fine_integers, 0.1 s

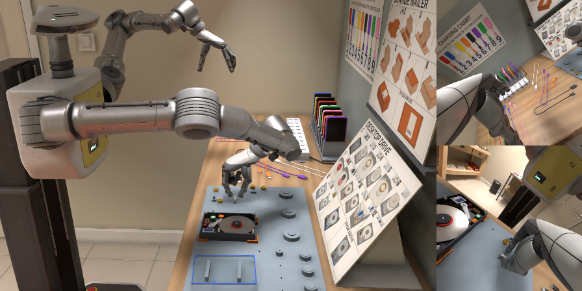R 545 -13 41, -5 0 -100, -100 0 5, 5, tips 16 35 135, 17 66 135, 7 47 81, -11 43 72. L 451 419 336, 0 0 -100, -100 0 0, 104, tips 9 10 133, 25 -112 135, 6 -113 135, -11 -113 131. Base. Camera 605 -1133 662, -9 92 -38, 100 9 -2
54516,-1267,4077,21987,-21946,-526,525,1597,3511,13455,1676,6610,13512,704,4702,8065,-1075,4323,7162,45112,41881,33554,-22211,22201,-58,10370,877,991,13309,2488,-11247,13484,647,-11255,13531,-1137,-11329,13127,0,0,0

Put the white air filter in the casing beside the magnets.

54473,-1369,3252,21993,-21932,-516,550,1635,3487,13462,1679,6657,13562,697,4699,8055,-1075,4323,7172,45116,41915,33540,-22213,22195,-55,10370,877,989,13310,2492,-11247,13484,647,-11254,13532,-1140,-11330,13127,-1,0,3
